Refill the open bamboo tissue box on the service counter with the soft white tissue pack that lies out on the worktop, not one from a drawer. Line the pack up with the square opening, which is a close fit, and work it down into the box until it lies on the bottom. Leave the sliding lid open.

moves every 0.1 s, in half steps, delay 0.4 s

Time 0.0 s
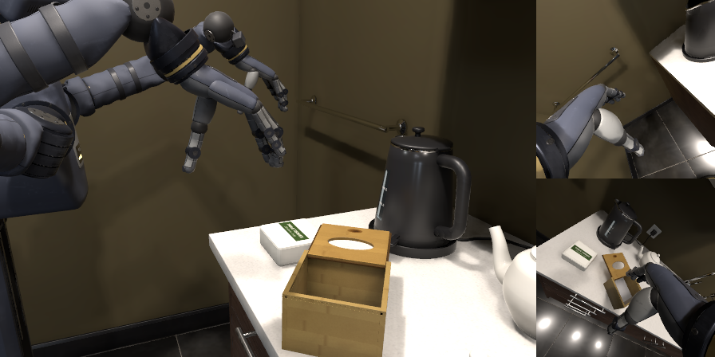C518 R483541400500600500594500535096t515488623i521606624m504606625r487607622l472604602e393523360 L492544532500600500406500465096t515512623i521394624m504394625r487393622l472396602e422520585

hold
Rt500499499i500502499
Rt500492497i500509496m500505498r500503499
Rt499485492i500515491m500514492r500509495l499505497
Rt501480487i500522485m500516489r500515490l499511492
Rt501483486m500515488r500517488l498517485
Rt500490491i500510491r500511491l499513488 L500500500
Rm500508494r500507494
Rt499499498i500502498r500505495l499504495
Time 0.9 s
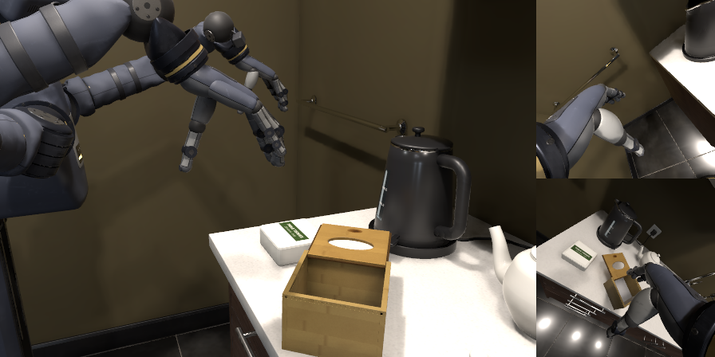C518 R483541400500600500594500535096t515480620i521613621m504612623r487610620l472605602e393523360 L492544532500600500406500465096t515512623i521394624m504394625r487393622l472396602e422520585

Rt500501501i500499501m500501500r500502499l500502498
R505504511t500508507i500489509m500489509r500490508l502495505
R510510526t500512510i500487510m500487510r500489509
R521518546t500507506i500497501m500498500r500494505
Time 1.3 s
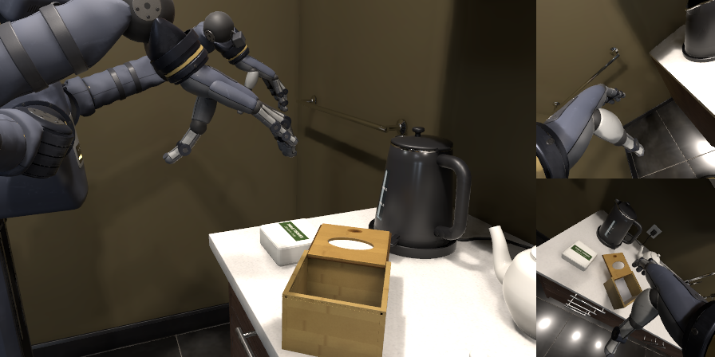C518 R483541400500600500594500535096t515464607i521629608m504628610r487627608l470622588e393523360 L492544532500600500406500465096t515512623i521394624m504394625r487393622l472396602e422520585

R530524563t500511506i500495502m500498499r500497502l500496504
R534530574t500499499i500498502m500498502l500497503
R538534579t500498498i500498502m500497503
R531530569t500498499i500499502m500497503
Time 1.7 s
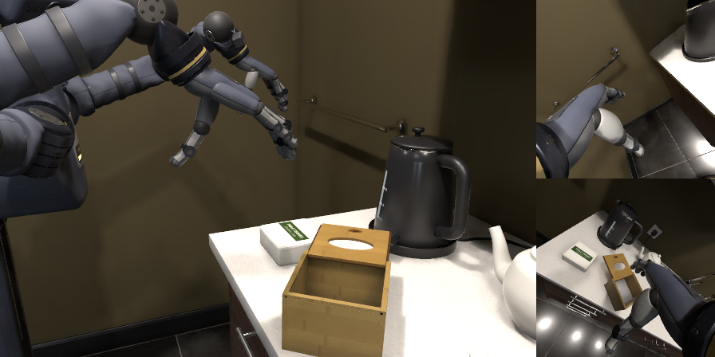C518 R484542402500600500594500535096t515470613i521621615m504621617r487621613l471619591e395523360 L492544532500600500406500465096t515512623i521394624m504394625r487393622l472396602e422520585

R522520550t500502501m500499500
R517516535t500510504i500493503m500496501e569570512
R516516531t500501501i500499500m500500501e584604523
R517514537e584594533
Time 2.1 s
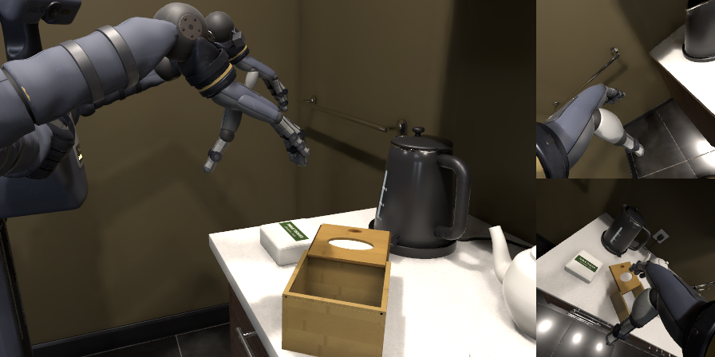C518 R491548418500600500594500535096t515475615i521618617m504619618r487618614l472615594e410526361 L492544532500600500406500465096t515512623i521394624m504394625r487393622l472396602e422520585

R525526554m500501500e581572546
R531536571e582562556
R532548574e567554554
R531556571e548544544
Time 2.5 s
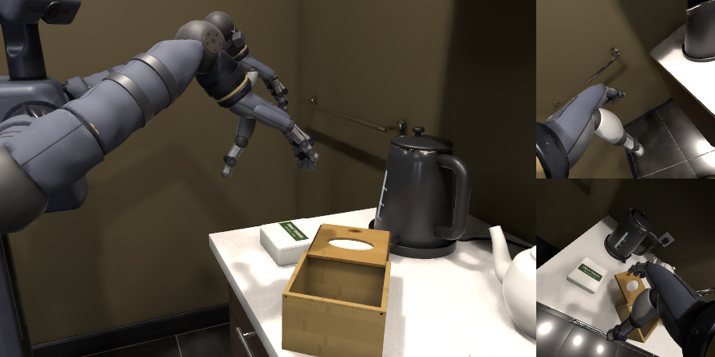C518 R495553427500600500594500535096t515480618i521613619m504616619r487618614l472615594e427542365 L492543532500600500406500465096t515512623i521394624m504394625r487393622l472396602e422520585

R527558559
R522552548
R515538536
R510526524
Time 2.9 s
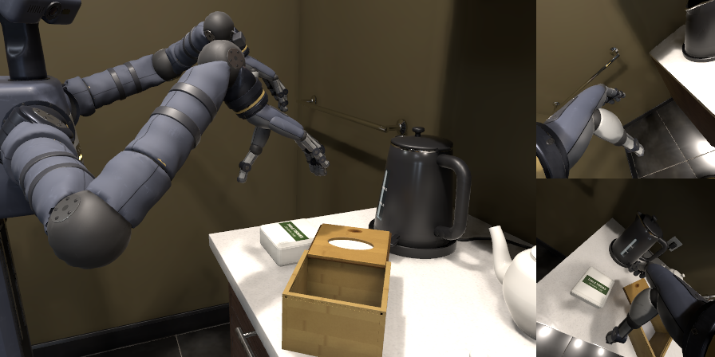C518 R502560441500600500594500535096t515477617i521616618m504617619r487618614l472615594e443557376 L493544532500600500406500465096t515512623i521394624m504394625r487393622l472396602e422520585

R505512513
hold
hold
hold
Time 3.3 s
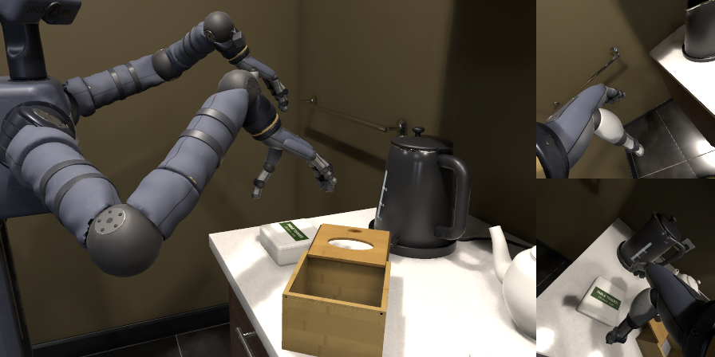C518 R507571452500600500594500535096t515477617i521616618m504617619r487618614l472615594e449563383 L493544532500600500406500465096t515512623i521394624m504394625r487393622l472396602e422520585

hold
R500518500
R500538500
R500550498
R500556498
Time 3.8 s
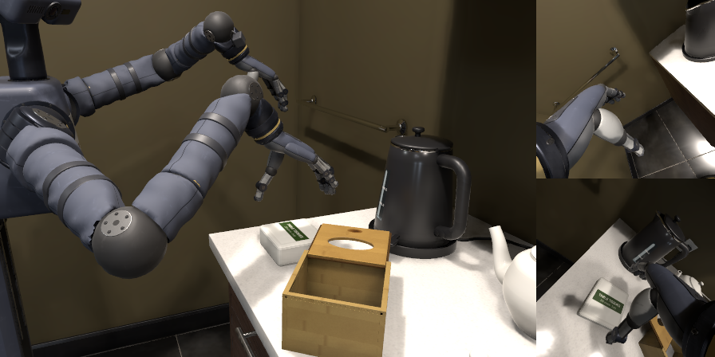C518 R508573454500600500594500535096t515477617i521616618m504617619r487618614l472615594e450564384 L492544532500600500406500465096t515512623i521394624m504394625r487393622l472396602e422520585

R500556498
R500552500t500503502i500496503m500496503r500496503l500496503
R500540500t500503501i500499500m500499500r500495503
R498530500t500507503i500497501m500498500r500496503
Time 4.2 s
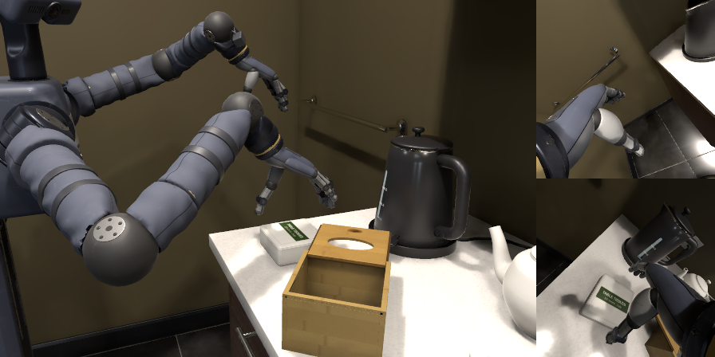C518 R508582454500600500594500535096t515477617i521616618m504617619r487618614l472615594e447566382 L492544532500600500406500465096t515512623i521394624m504394625r487393622l472396602e422520585

R500516500t500502500m500499500l500499501
Rt500502500i500497502
Rt500502500i500496502m500498501
Rt500498500i500500501m500499502r500496502l500497502
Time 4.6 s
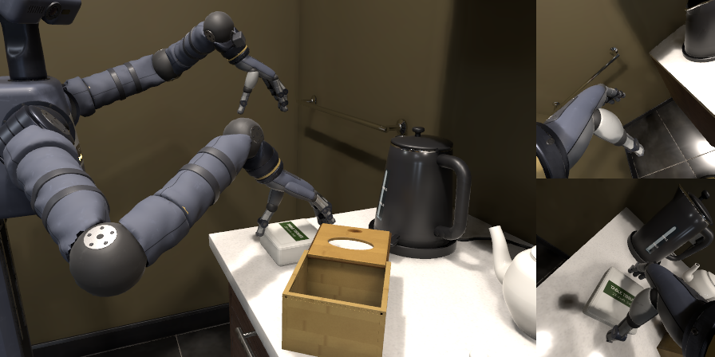C518 R508592453500600500594500535096t515479618i521614619m504615620r487614617l472611597e444569380 L492544532500600500406500465096t515512623i521394624m504394625r487393622l472396602e422520585

Rt500507505i500493504m500491505r500488503l500490506
Rt500508505i500491505m500489505r500488503l500490506
Rt500512504i500488504m500488503r500491502l501492505
Rt501502501i500501500m500501500r500499501l500499501
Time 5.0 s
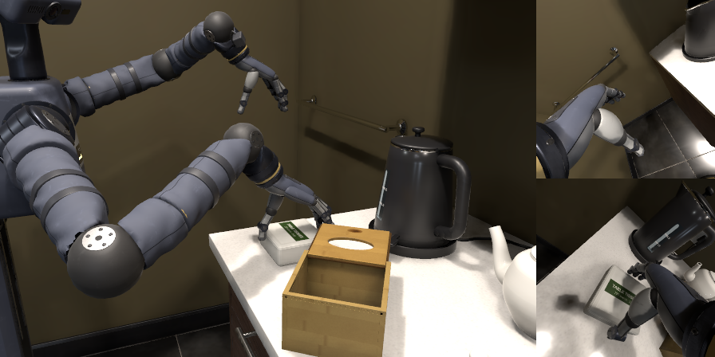C518 R508593453500600500594500535096t515483619i521611621m504613620r487613618l472611598e443569380 L492544532500600500406500465096t515512623i521394624m504394625r487393622l472396602e422520585

Rt500508502i500498501m500500501r500497500l500499501
Rt500510503i500497502
hold
Ri500495502m500498500r500497501l500499500
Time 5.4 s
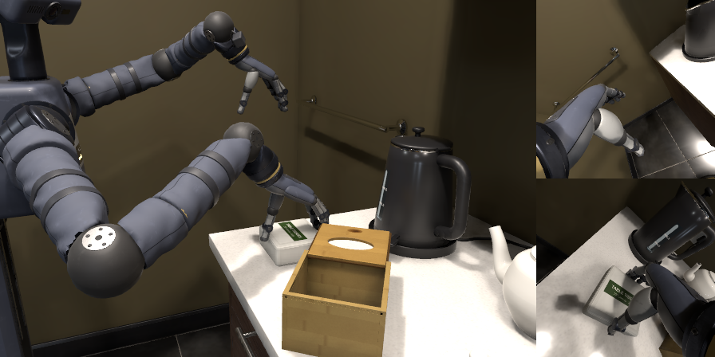C518 R508593453500600500594500535096t515488623i521603625m504603625r487602621l472600604e443569380 L492544532500600500406500465096t515512623i521394624m504394625r487393622l472396602e422520585

Rt500509502
Rm500498499r500496501l500499500
R500498500
R500482500t500509502i500495501m500498500r500496500l500499501
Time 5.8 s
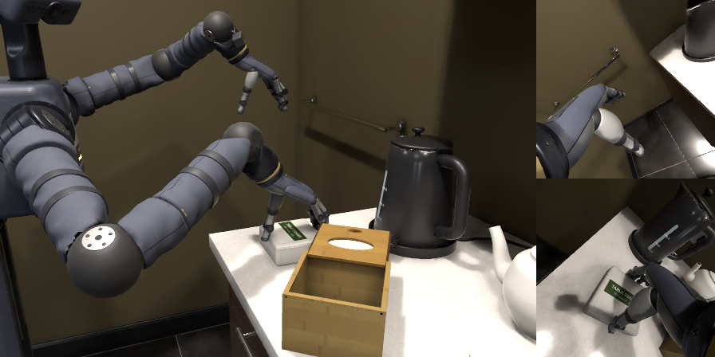C518 R508593453500600500594500535096t515490624i521604625m504604626r487602621l472600605e443569380 L492544532500600500406500465096t515512623i521394624m504394625r487393622l472396602e422520585

R500462500m500497500r500496500
R500436500i500495501r500496500
R500418500t500509502
R500412500i500495501r500496500l500499500
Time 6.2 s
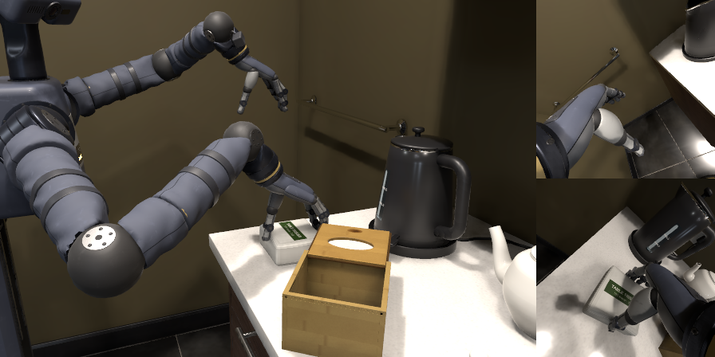C518 R508592453500600500594500535096t515492624i521603625m504602625r487601621l472598605e443569380 L492544532500600500406500465096t515512623i521394624m504394625r487393622l472396602e422520585

R501416496500496500500
R504432481500490500500
R506452466500484502500m500499500
R510472446500478500500
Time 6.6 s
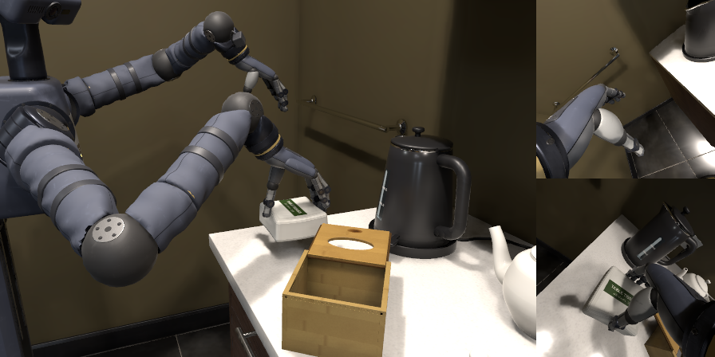C518 R508578453500600500594500535093t515493624i521601625m504601625r487599621l472597606e447566382 L492544532500600500406500465096t515512623i521394624m504394625r487393622l472396602e422520585

R513488433500472500500
R513498427500468500500
R515500424500466500500
R515500424500466500500
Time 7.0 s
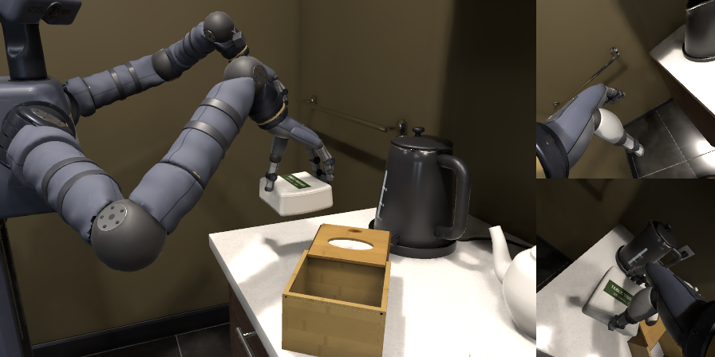C518 R509564448500600500590500544092t516493625i521601625m504600625r487598621l472596606e450562383 L492544532500600500406500465096t515512623i521394624m504394625r487393622l472396602e422520585

R515500426500466500500
R515500426500466500500
R515500424500466500500
R515500424498468500500
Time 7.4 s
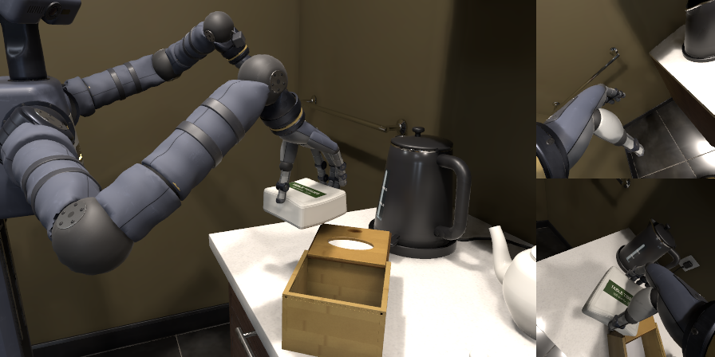C518 R512564432500600500576500565092t516493625i521601625m504600625r487598621l472596606e442558375 L492544532500600500406500465096t515512623i521394624m504394625r487393622l472396602e422520585

R513500427498468500500
R513502433500470500500
R514506437500474498500
R512510438498476499500
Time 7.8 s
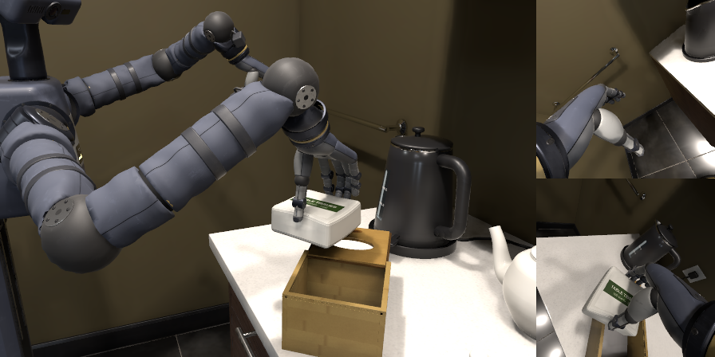C518 R516564415500600501557500582092t516493625i521601625m504600625r487598621l472596606e440556374 L492544532500600500406500465096t515512623i521394624m504394625r487393622l472396602e422520585

R510510440498480500500
R508510455498484500500
R507508469498490500500
R503504485498494500500
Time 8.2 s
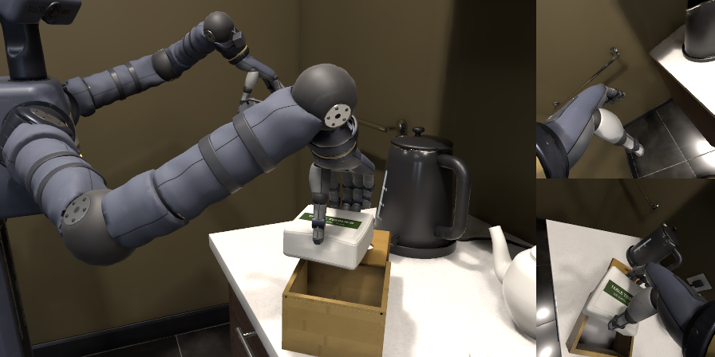C518 R519565400500600501538499592092t516493625i521601625m504600625r487598621l472597606e445556377 L492544532500600500406500465096t515512623i521394624m504394625r487393622l472396602e422520585

R499500496
hold
R500498500
hold
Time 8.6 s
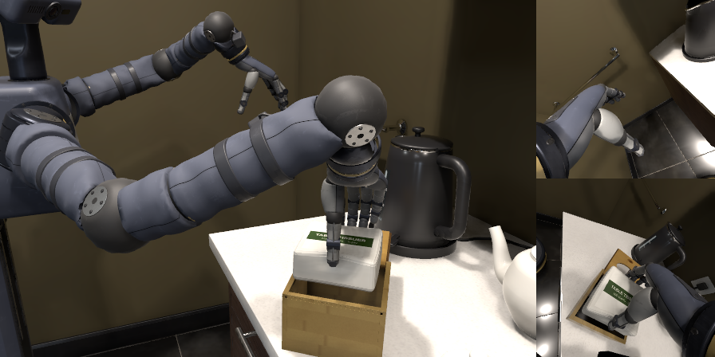C518 R521567391499600500528500596092t516493625i521601625m504600625r487598621l472596606e449553381 L493544532500600500406500465096t515512623i521394624m504394625r487393622l472396602e422520585

R500502500t499509501m500499500
R500510498500500498500i500495501
R501520494501498498500t500509501m500498500
R501524496t500510501i500494501r500496501l500499501
R500524500m500498500
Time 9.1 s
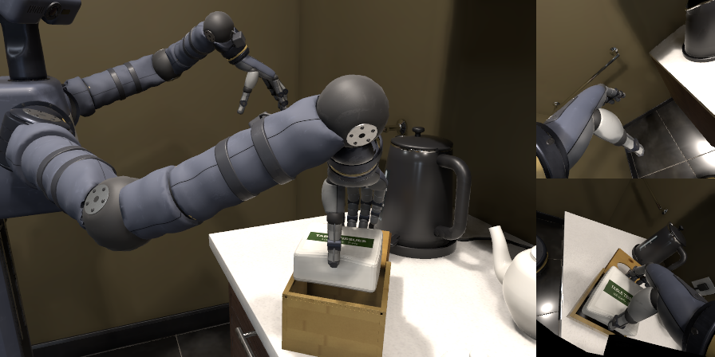C518 R521567390499600500528500596092t516493625i521601625m504600625r487598621l472596606e450553381 L492544532500600500406500465096t515512623i521394624m504394625r487393622l472396602e422520585

R500524500m500498500
R500524500t499510501i500494501m500497500r500496500l501498501
R498522500t499509501
R500520500m500498500
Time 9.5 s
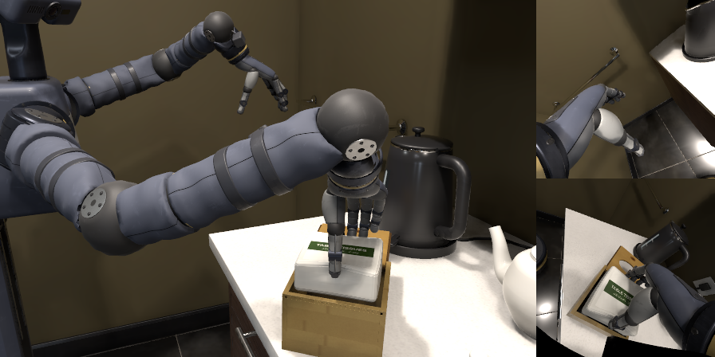C518 R521571390500600500527500596089t516495624i521600625m504599625r487598621l472597606e449554380 L492544532500600500406500465096t515512623i521394624m504394625r487393622l472396602e422520585

R500512500t500503501i500499500m500502500r500501500l500504498
Rt500494499i500507498m500509499r500509499l499510495
Rt500489497i500511497m500513498r501512498l499514492
Rt500491497i500509497m500511498r501511498
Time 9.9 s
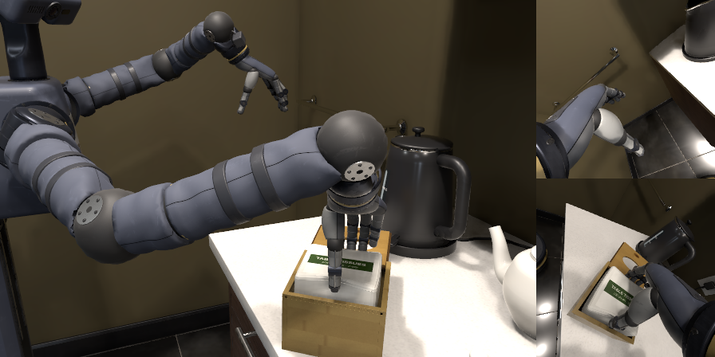C518 R521576390500600500527500596087t516496624i521599625m504598625r487597621l472595607e447557379 L492544532500600500406500465096t515512623i521394624m504394625r487393622l472396602e422520585

Rt500493497i500506498l500506496
Rt500497498i500502499m500501499l500502498
Rl500502498
Rt501500500i500499500
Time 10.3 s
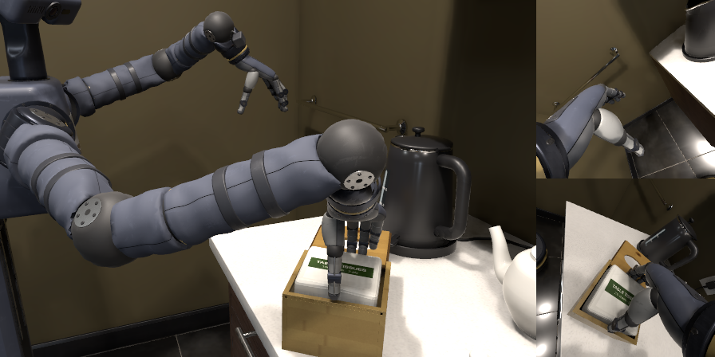C518 R521578390500600500527499596096t515490623i521604624m504604624r487603621l472600605e447557379 L493544532500600500406500465096t515512623i521394624m504394625r487393622l472396602e422520585

Rl500502499
Rt499500500l499504497
Rl499502498
Rl499503498
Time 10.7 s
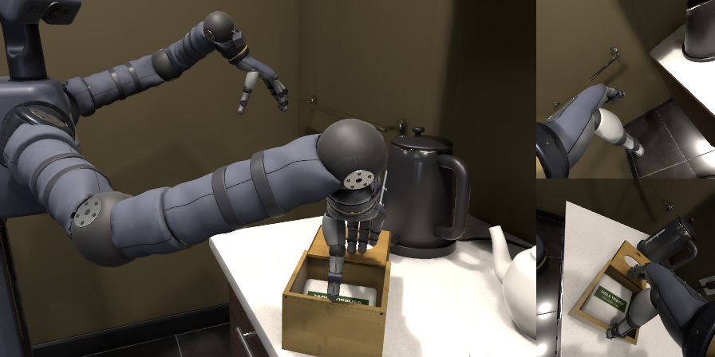C518 R521578390500600500527499596096t516482620i521611622m504611622r488612619l473605601e447557379 L492544532500600500406500465096t515512623i521394624m504394625r487393622l472396602e422520585

Rt500504502i500495502m500497502r500496502l499495503
R498498500498504500500t500511504i500488504m500489503r500488503l500490506
R496498501498506500500t500511504m500489502
R496498499500504500500t500509502i500492502m500490501r500490501l500490504
R493498498i500489500m500487500r500488500l500492503
R493498498t500503500i500488500m500487500r500489500l500491502
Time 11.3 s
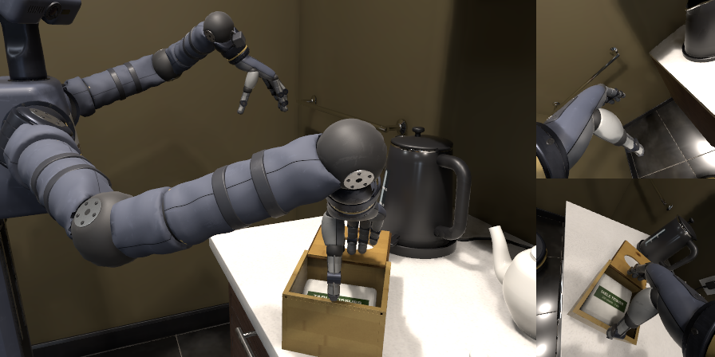C518 R521577390500600500527499596096t515483620i521610622m504611622r488611619l472607601e447557379 L492544532500600500406500465096t515512623i521394624m504394625r487393622l472396602e422520585

R494500499t500507500i500489500m500488500r499489500l500486501
R494500499t500513500i500488500m500488500r499488500l500487500
R493498498t500512500i500488500m500488500r500488500l500489500
R493498498t500512500i500488500m500488500r500488500l500495500
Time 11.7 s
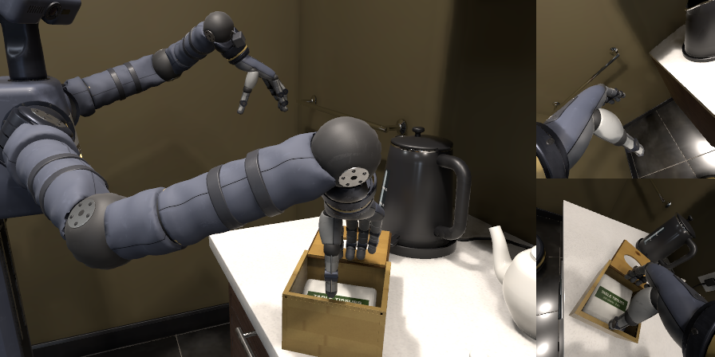C518 R520577389500600500530500595088t515495624i521598626m504598625r488598622l472593608e445557377 L492544532500600500406500465096t515512623i521394624m504394625r487393622l472396602e422520585

R493498498t500512500i500495500m500493500r500495500l500496500
R494498499t500511500i500494500m500495500r500495500l500498500
R496498499t500510500m500497500r500496500
R498502499t500505499i500494499m500497500
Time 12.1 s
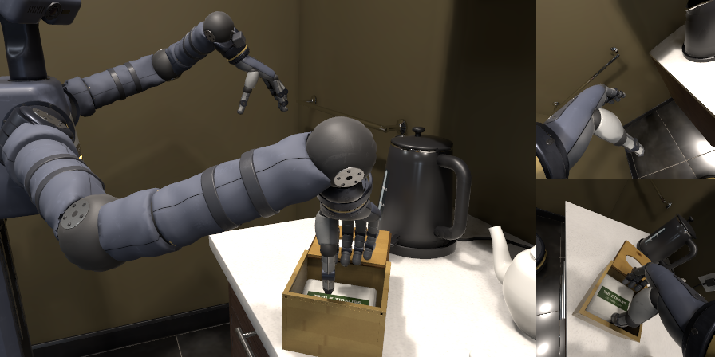C518 R519577389500600500530500596057t515507624i521579626m504579625r487580622l472576609e443557376 L492544532500600500406500465096t515512623i521394624m504394625r487393622l472396602e422520585

R500508500t500502500i500499500m500499500
R500516500t500505499i500497499m500499499
R500520500t501513497i500494498m500497499e490500494
R498526500t500501500i501500500m500499500
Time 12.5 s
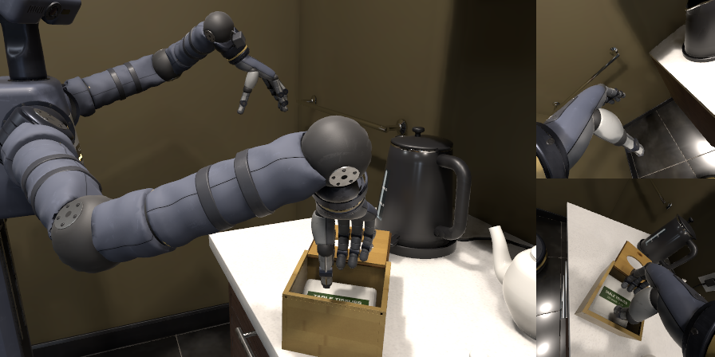C518 R517577389500600500530500596035t515520624i521571626m504571625r487572622l472572609e442557375 L492544532500600500406500465096t515512623i521394624m504394625r487393622l472396602e422520585

R498530500i500504501m500501501
R500532500
R500530500
R500524502
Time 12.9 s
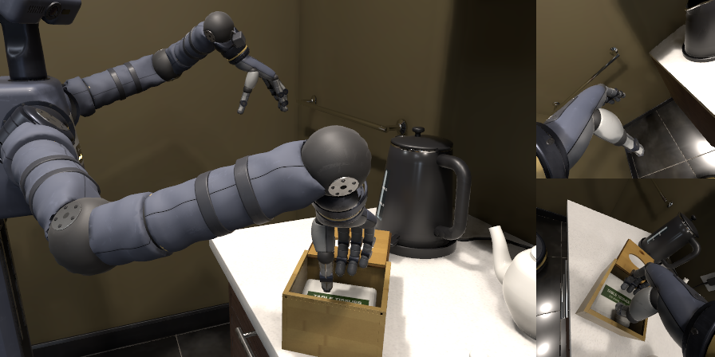C518 R517579388500600500530500595028t515525624i521567625m504569625r487570622l472572609e441557375 L492544532500600500406500465096t515512623i521394624m504394625r487393622l472396602e422520585

R500518500
R500514500
R500512500
R500512500
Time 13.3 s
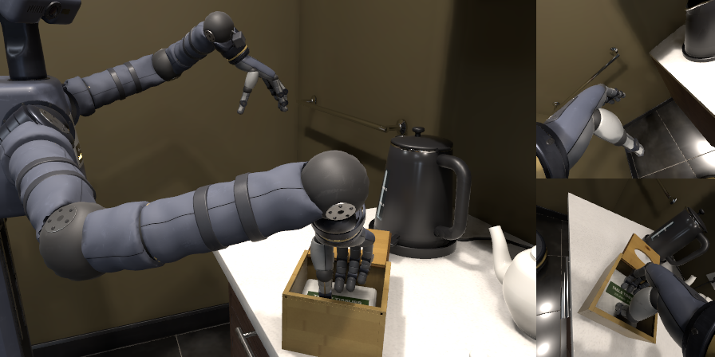C518 R517587389500600500530500595029t515525624i521569625m504569625r487570622l472572609e439559373 L492544532500600500406500465096t515512623i521394624m504394625r487393622l472396602e422520585

Rt500500501
Ri501501501m500501501
hold
R502508500m500502501
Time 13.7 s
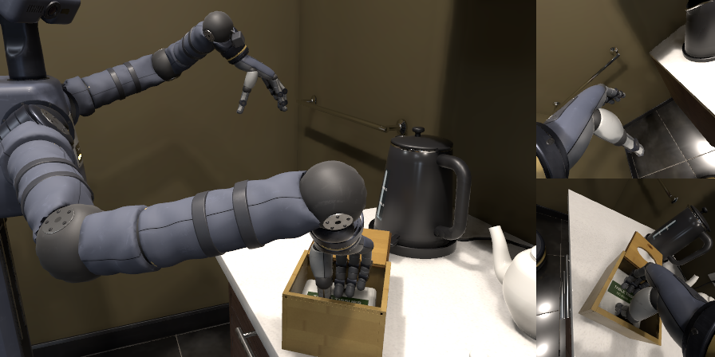C518 R517589389501600500530500596030t515524624i521569625m504569625r487570622l472572609e438560373 L492543532500600500406500465096t515512623i521394624m504394625r487393622l472396602e422520585

R502492500
R500472500
R500446500i500501500
R498426500t500497500i500503500m500502500r500503500l500503500
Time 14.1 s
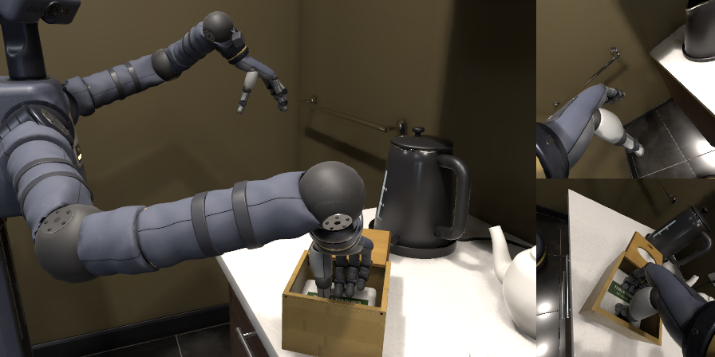C518 R517589389501600500530500596029t515524625i521569626m504569625r487570622l472572609e438560373 L492544532500600500406500465096t515512623i521394624m504394625r487393622l472396602e422520585

R493418504t500489500i500511500m500510500r500511500l501509500
R485420506t500481500i500518500m500515500r500516500l501516500
R470430513t500476499i500523499m500521500r500522500l500519498
R453440520t500480499i499517499m500519499r500517500l500516496
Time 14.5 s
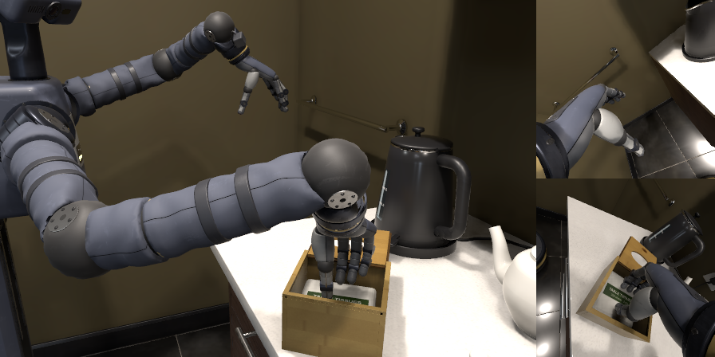C518 R518583388500600500530500596031t515524625i521570626m504570626r487570622l472572609e440558374 L493544532500600500406500465096t515512623i521394624m504394625r487393622l472396602e422520585

R444450522i499511499m500514499r500513499l500510496
R444462522i500505500l500506497e448468463
R457474519e454466470
R472484513e469472483
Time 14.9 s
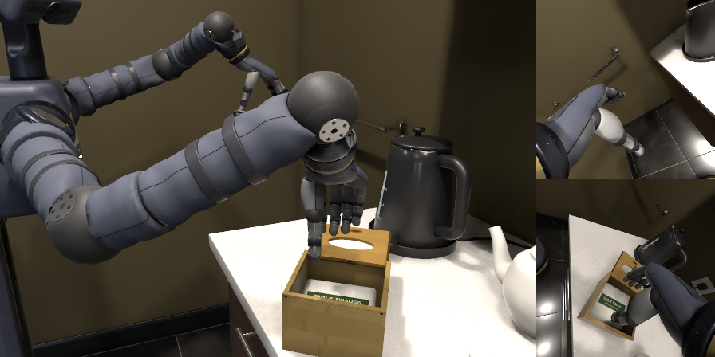C518 R513564391500600500530500595074t515502625i521592626m504590626r487591622l472592608e442554375 L493544532500600500406500465096t515512623i521394624m504394625r487393622l472396602e422520585

R489492507
hold
hold
hold
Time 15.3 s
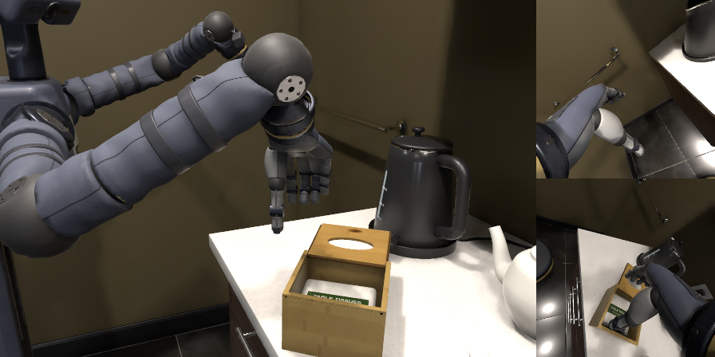C518 R502556395500600499530501596091t515494624i521600625m504600625r487600621l473597606e432548367 L492544532500600500406500465096t515512623i521394624m504394625r487393622l472396602e422520585

R498500500
hold
hold
hold
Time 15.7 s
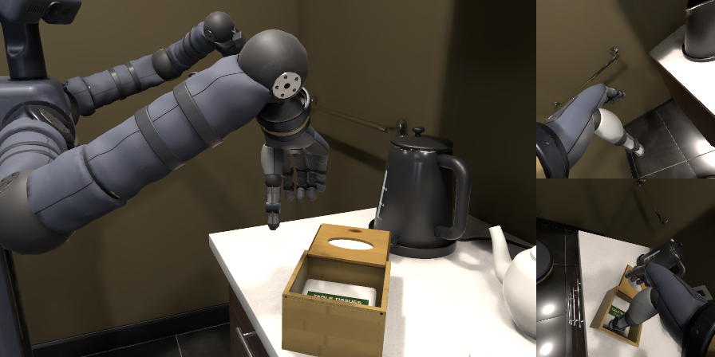C518 R501556395500600500530500596091t515494624i521600625m504600625r487600621l473597606e430546366 L493544532500600500406500465096t515512623i521394624m504394625r487393622l472396602e422520585

hold
hold
hold
hold
